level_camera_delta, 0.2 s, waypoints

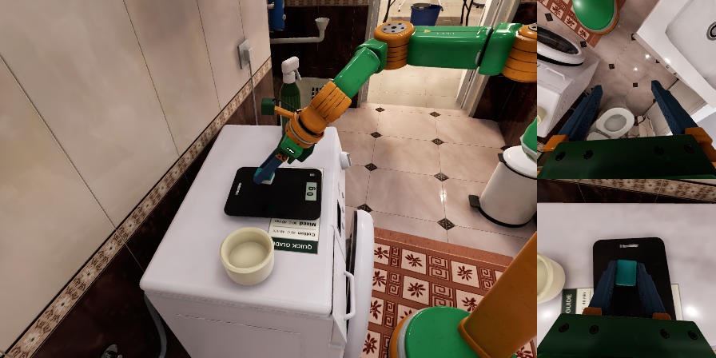R -51 427 508, -59 79 18, 29 1 96, 31. L 348 214 -19, 0 100 0, 43 0 -90, 80. Camera 513, -6 66 75, 100 9 0

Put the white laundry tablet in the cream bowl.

R488488412500475501469 L500500499500500500500
